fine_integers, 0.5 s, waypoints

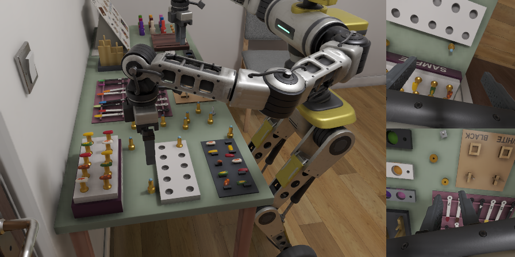R 360 -350 182, 1 0 -100, -26 97 0, 27. L 578 262 160, 0 -1 -100, 0 100 -1, 110. Base. Camera 627 886 636, -21 -79 -57, -97 25 1
36012,-34969,18223,-4078,31078,-47,2739,57766,26240,15993,-17,31406,-79,11000,0,0,0

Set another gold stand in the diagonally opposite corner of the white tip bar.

36018,-34967,18230,-4078,31077,-46,2739,57677,26331,6326,-7,31395,63,3013,-15,5,0
